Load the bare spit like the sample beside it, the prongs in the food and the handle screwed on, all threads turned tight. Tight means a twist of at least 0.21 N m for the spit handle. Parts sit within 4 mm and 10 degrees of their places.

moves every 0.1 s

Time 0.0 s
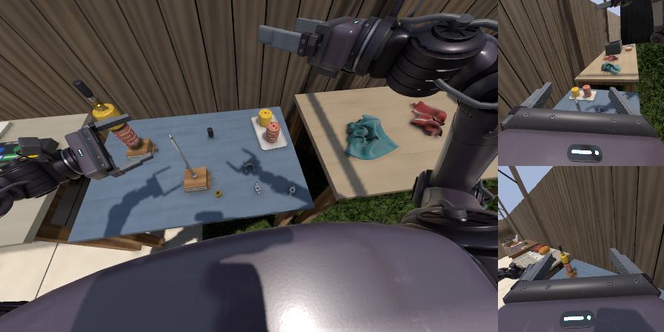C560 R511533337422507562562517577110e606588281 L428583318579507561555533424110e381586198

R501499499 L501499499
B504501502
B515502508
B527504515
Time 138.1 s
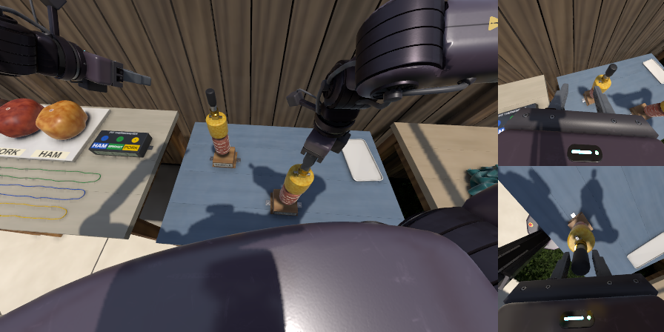C560 R538596307500600500548500588042e606510280 L427566351533565568590500456049e370548244

R500499499500448500500
R501500499500448500500
R501500499500448500500
R500499498500448500500e498497499
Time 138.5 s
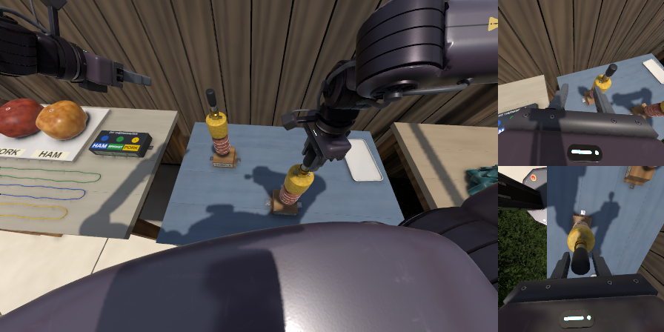C560 R538596307501600500472500596042e606512281 L427566351533565568590500456049e370548244

R500499498500448500493
R501499499499449500500
R501500499499452500500e498496499
R500500499500470500500
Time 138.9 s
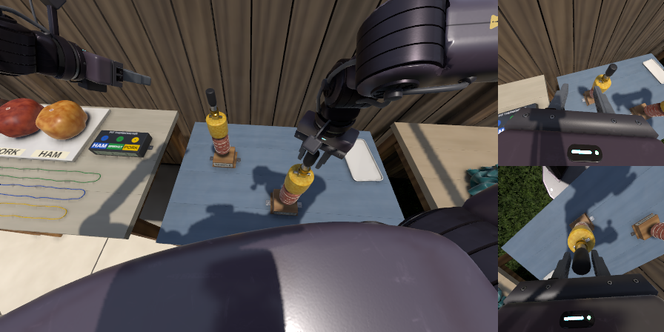C560 R538596307501600500413501549035e606510280 L427566351533565568590500456049e370548244

R500499499500489500493
hold
R501500499500501500493
hold
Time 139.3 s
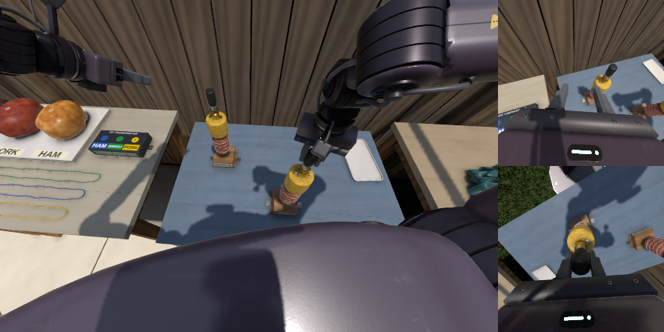C560 R538595307500600500409500541029e606510280 L427565351533565568590500456049e370547244

R501500498500500500493
hold
hold
hold
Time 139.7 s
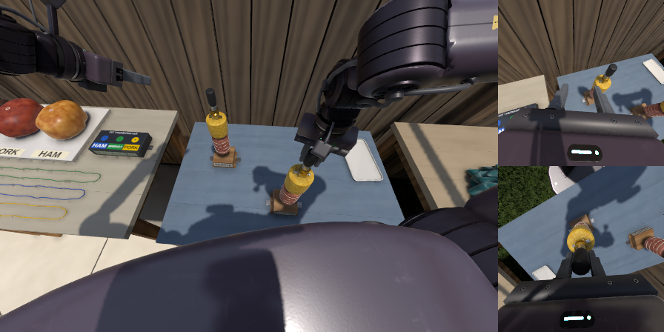C560 R538595307500600500409500541029e606510280 L427565351533565568590500456049e370547244

R501501499500523500500
R501502499500546500500e499502504
R501502499500554500500
R501502499500555500500
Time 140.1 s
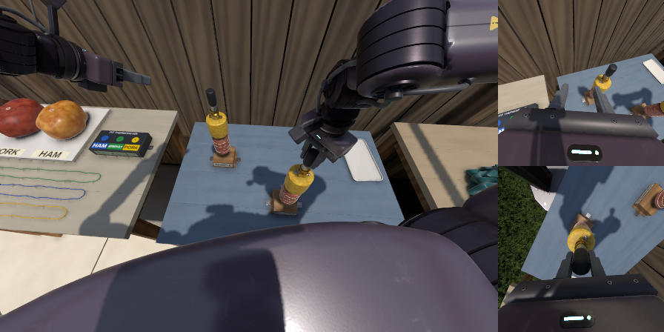C560 R538596307500600500452500588029e606511281 L427566351533565568590500456049e370548244

R501502499500556500500e499502504
R501502499500555499500
R502502499500555499500
R502502499500555499500e499502503
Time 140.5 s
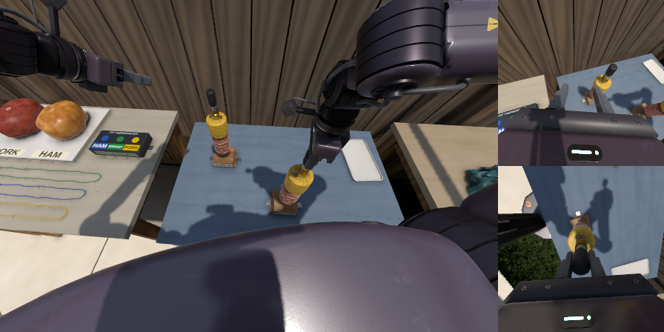C560 R538596307500600499532501595029e607513282 L427566351533565568590500456049e370548244

R502502499500555499500
R502502499500555499500e498500503
R502502499500556499500
R502502499500556499500
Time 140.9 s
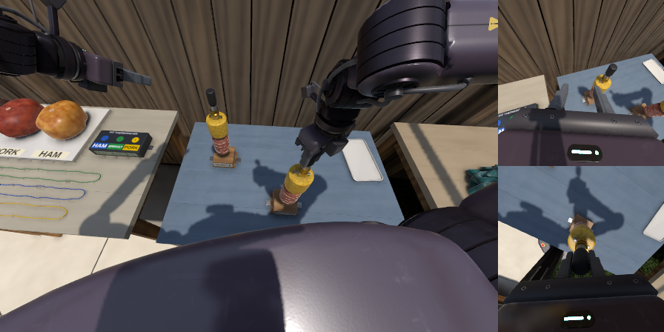C560 R538596307499600499592501539029e607514282 L427566351533565568590500456049e370548244

R501502499500555499500e498500504
R501502499500555499500
R502502499500555499500
R502502499500555499500e498500503
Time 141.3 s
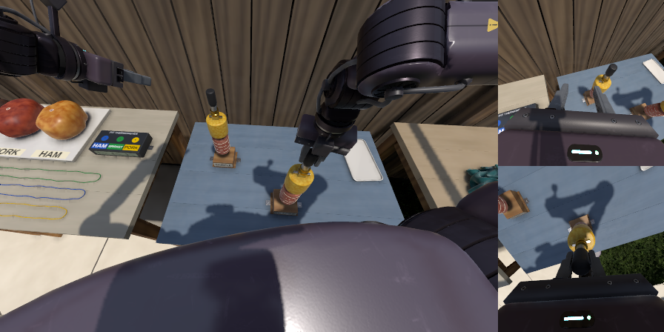C560 R538596307499600500591501459029e608516283 L427566351533565568590500456049e370548244

R502502499500555499500
R502502498500555499500
R502502499500555499500e497500503
R502502499500555498500
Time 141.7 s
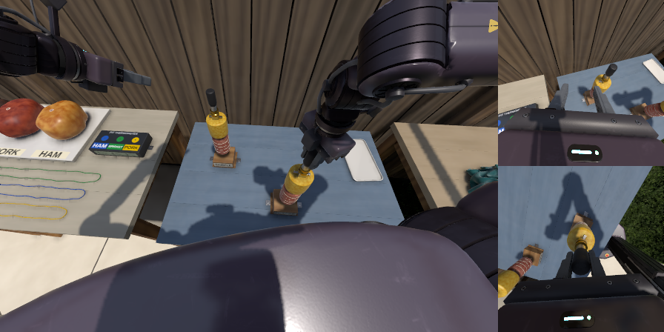C560 R538596307499600500531500405029e608516283 L427566351533565568590500456049e370548244

R502502499500556498500
R502502499500556499500e497500504
R502502499500555499500
R502502499500555499500e495492499
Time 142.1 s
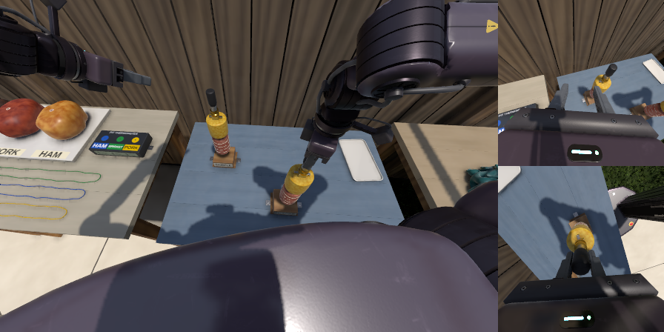C560 R538596307500600500450500413029e608517284 L427566351533565568590500456049e370548244

R502502499500555499500
R502502498500552499513e497498502
R502502499500540499500
R502502499500522499500
